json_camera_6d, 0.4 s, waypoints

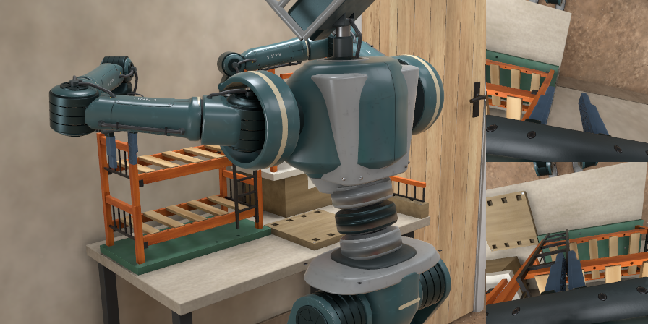R -20 -46 1666, 5 97 23, -75 19 -64, 6. L -276 -3 1470, 2 97 23, -79 16 -59, 40. Base. Camera 1406, -4 -97 -23
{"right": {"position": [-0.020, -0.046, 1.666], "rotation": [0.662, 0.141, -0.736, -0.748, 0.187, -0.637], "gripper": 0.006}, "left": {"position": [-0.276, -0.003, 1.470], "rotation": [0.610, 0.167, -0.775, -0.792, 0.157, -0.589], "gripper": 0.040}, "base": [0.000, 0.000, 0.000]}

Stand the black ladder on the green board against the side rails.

{"right": {"position": [-0.069, -0.021, 1.659], "rotation": [0.607, 0.162, -0.778, -0.794, 0.168, -0.584], "gripper": 0.000}, "left": {"position": [-0.276, -0.003, 1.470], "rotation": [0.610, 0.161, -0.776, -0.791, 0.166, -0.588], "gripper": 0.040}, "base": [0.000, 0.000, 0.000]}
